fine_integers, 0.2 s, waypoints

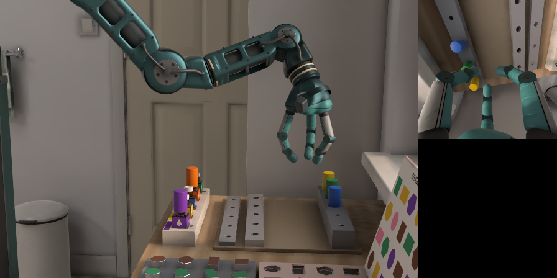R 587 72 134, -2 0 -100, -72 70 1, 37, tips 0 -27 152, 23 14 153, -23 13 153. Base. Camera 471 -1232 422, -7 98 -19, 100 7 0
58736,7248,13449,12188,-28796,-73,3709,0,-2677,15246,2341,1352,15279,-2315,1337,15294,0,0,0

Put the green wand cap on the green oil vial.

62991,6853,12528,12791,-28669,-2,3726,0,-2617,15240,2344,1365,15274,-2345,1308,15290,-23,0,-3
